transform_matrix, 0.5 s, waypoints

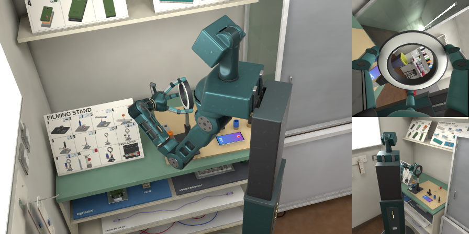R 317 -306 325, -74 -67 -1, -58 64 50, 144, tips 0 -77 153, 74 42 151, -68 39 153. Base. Camera -245 1002 1375, 33 -70 -64, -93 -37 -7
matrix: 0.330 -0.580 -0.745 0.317 -0.382 0.639 -0.667 -0.306 0.863 0.505 -0.011 0.325; gripper: 0.144; thumb: 0.000 -0.077 0.153; index: 0.074 0.042 0.151; middle: -0.068 0.039 0.153
base: 0.000 0.000 0.000

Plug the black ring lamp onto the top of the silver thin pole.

matrix: 0.330 -0.580 -0.745 0.317 -0.390 0.635 -0.667 -0.307 0.860 0.510 -0.017 0.319; gripper: 0.128; thumb: 0.001 -0.066 0.156; index: 0.050 0.021 0.157; middle: -0.055 0.027 0.157
